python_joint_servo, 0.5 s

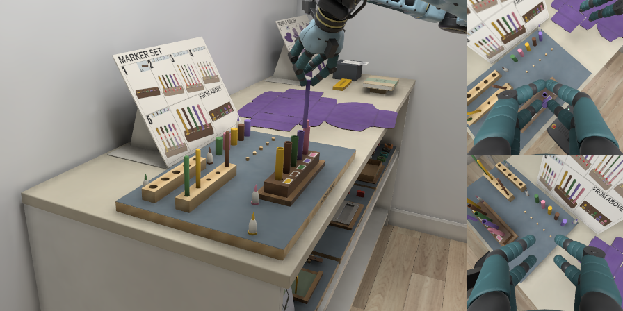R joints 55 70 -46 111 88 -71 80, 518 -253 248, 38 39 -84, 71 -71 0, 27, tips 19 -22 131, 19 22 131, -19 22 131, -19 -22 131. L joints 114 27 -108 119 -100 52 -37, 443 -41 257, 38 -38 -84, -71 -71 0, 0, tips 19 7 131, 19 -6 130, -19 -11 131, -19 11 132. Torso joints 729. Base. Camera 151 905 456, 41 -84 -37, -89 -45 3
right.servo_j([0.956, 1.224, -0.811, 1.936, 1.541, -1.234, 1.400])
right.gripper.move(0.027)
right.move_thumb(0.019, -0.022, 0.131)
right.move_index(0.019, 0.022, 0.131)
right.move_middle(-0.019, 0.022, 0.131)
right.move_ring(-0.019, -0.022, 0.131)
left.servo_j([1.997, 0.476, -1.882, 2.072, -1.752, 0.905, -0.640])
left.gripper.move(0.000)
left.move_thumb(0.019, 0.007, 0.131)
left.move_index(0.019, -0.006, 0.130)
left.move_middle(-0.019, -0.011, 0.131)
left.move_ring(-0.019, 0.011, 0.132)
torso.move(0.729)
base.move(0.000, 0.000, 0.000)

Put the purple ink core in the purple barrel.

right.servo_j([0.957, 1.223, -0.812, 1.936, 1.539, -1.235, 1.400])
left.servo_j([1.970, 0.434, -1.887, 2.013, -1.760, 0.892, -0.653])
left.move_thumb(0.019, 0.005, 0.130)
left.move_index(0.019, -0.004, 0.129)
left.move_middle(-0.019, -0.005, 0.129)
left.move_ring(-0.019, 0.004, 0.129)
